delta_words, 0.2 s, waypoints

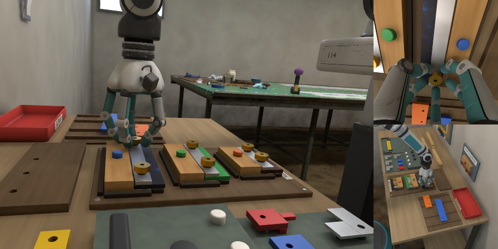R -89 157 523, 0 100 0, -85 0 53, 38, tips 0 -27 146, 26 -8 147, 16 22 147, -16 22 147, -25 -8 146. Base. Camera 195, 2 23 97, 100 -8 0

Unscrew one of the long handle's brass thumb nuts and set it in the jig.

R left 1 cw 26 close 3t500502500i498500500m498498500r501498500l501501501 B500500500
